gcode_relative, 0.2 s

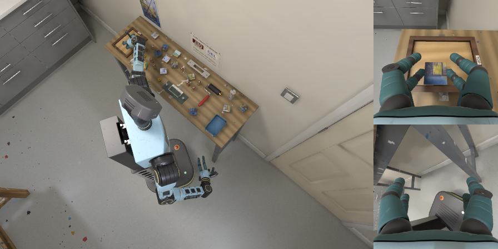R 300 -174 692, 33 77 -54, 36 -63 -69, 112, tips 19 -66 131, 19 66 131, -19 66 131, -19 -66 131. L 62 859 893, -36 69 -63, 88 47 0, 53, tips 19 34 131, 19 -35 131, -19 -30 131, -19 30 131. Base. Camera 167 -397 2324, 6 32 -95, 94 -33 -5

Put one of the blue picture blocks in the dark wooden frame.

T2 G91 G1 X-1.4 Y0.2 Z-5.7 A0.0 B0.0 C0.0 S53.2
